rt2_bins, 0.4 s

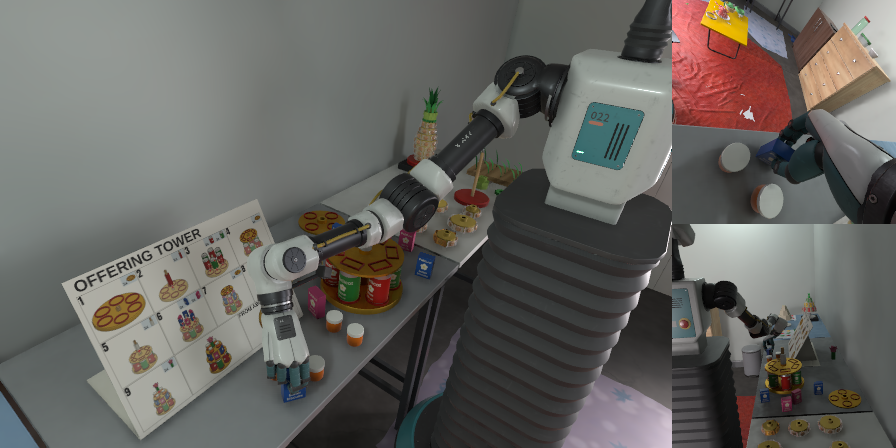R 560 -319 54, 0 0 -100, 50 86 -1, 20, tips 15 28 125, 23 63 125, 6 62 126, -10 40 66, -21 39 60. Base. Camera 977 54 721, -70 -51 -50, -61 79 6

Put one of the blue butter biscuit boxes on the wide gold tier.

0 128 128 128 128 128 128 245 129 133 127 128 127 127 128 127 127 128 128 126 128 128 127 128 128 128
